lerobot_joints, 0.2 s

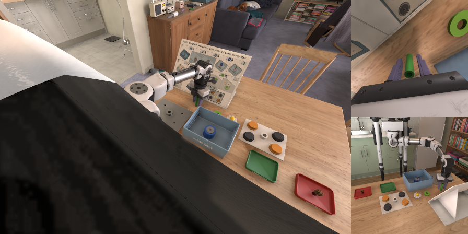R joints -70 94 99 81 -95 -82 8, 755 298 31, 0 0 -100, -31 -95 0, 37. Torso joints 553. Base. Camera 230 47 589, 49 39 -78, 62 -78 0
{"j1.pos": -69.9, "j2.pos": 94.0, "j3.pos": 99.0, "j4.pos": 80.6, "j5.pos": -95.4, "j6.pos": -81.6, "j7.pos": 7.8, "grip.pos": 34, "t1.pos": 552.7, "forward.pos": 0.0, "left.pos": 0.0, "turn_left.pos": 0.0}

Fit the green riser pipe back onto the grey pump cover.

{"j1.pos": -69.9, "j2.pos": 93.9, "j3.pos": 99.0, "j4.pos": 80.6, "j5.pos": -95.4, "j6.pos": -81.6, "j7.pos": 7.8, "grip.pos": 0, "t1.pos": 552.9, "forward.pos": 0.0, "left.pos": 0.0, "turn_left.pos": 0.0}
